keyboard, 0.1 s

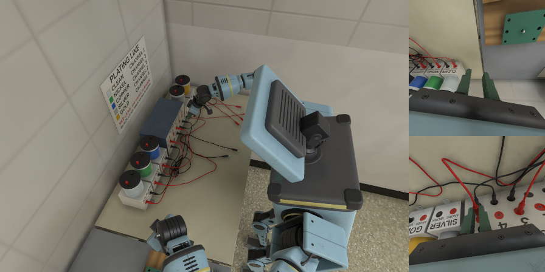R -83 1013 999, -42 90 10, -26 -1 -97, 11. L -160 888 286, -35 90 25, -58 0 -82, 26. Base. Camera 1109, 1 77 64, 100 -1 0

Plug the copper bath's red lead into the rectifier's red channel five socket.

R> a3 w1 x11
